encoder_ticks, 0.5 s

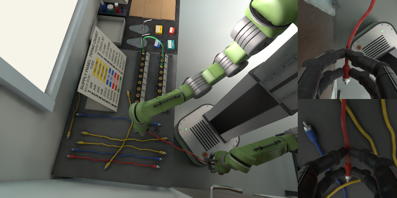R joints 4 1 46 61 57 -140 25, 528 -213 845, -2 5 -100, 90 44 0, 0, tips 19 -7 148, 18 9 147, -18 11 145, -18 -10 145. L joints -17 -57 77 84 46 -128 113, 333 118 847, 3 -2 -100, -63 -78 0, 0, tips 18 1 145, 18 -7 147, -18 -12 146, -18 9 145. Torso joints 710. Base. Camera 647 -29 1776, -24 -31 -92, -83 55 3
2088,2061,2567,2740,2694,457,2335,0,19,-7,148,18,9,147,-18,11,145,-18,-10,145,1857,1398,2924,3007,2575,594,3339,0,18,1,145,18,-7,147,-18,-12,146,-18,9,145,710,0,0,2048

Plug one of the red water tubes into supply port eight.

2089,2062,2577,2733,2703,444,2343,0,19,30,120,18,-39,107,-18,-33,111,-18,32,113,1857,1399,2924,3007,2574,594,3339,0,19,-31,121,18,40,106,-18,33,111,-18,-35,111,710,0,0,2048
